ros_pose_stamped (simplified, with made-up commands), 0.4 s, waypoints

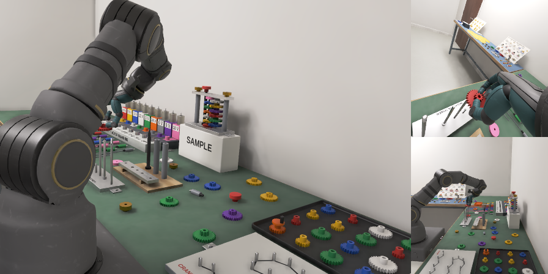R 296 398 138, -27 -11 -95, -54 84 5, 6, tips 14 26 89, 15 52 93, 5 37 57. Base. Camera -52 -481 333, 61 77 -22, 79 -61 7
pose: {position: {x: 0.2965, y: 0.3976, z: 0.1378}, orientation: {x: 0.280, y: -0.948, z: 0.016, w: 0.150}}
gripper: {position: 0.0057}
thumb: {thumb_x: 0.0144, thumb_y: 0.0259, thumb_z: 0.0894}
index: {index_x: 0.0147, index_y: 0.0517, index_z: 0.0925}
middle: {middle_x: 0.0055, middle_y: 0.0366, middle_z: 0.0566}
base: {forward: 0.0000, left: 0.0000, turn_left: 0.000}

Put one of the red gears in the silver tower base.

pose: {position: {x: 0.2890, y: 0.3920, z: 0.1345}, orientation: {x: 0.269, y: -0.951, z: 0.016, w: 0.150}}
gripper: {position: 0.0036}
thumb: {thumb_x: 0.0142, thumb_y: 0.0267, thumb_z: 0.0887}
index: {index_x: 0.0150, index_y: 0.0493, index_z: 0.0917}
middle: {middle_x: 0.0054, middle_y: 0.0370, middle_z: 0.0562}
base: {forward: 0.0000, left: -0.0002, turn_left: 0.000}
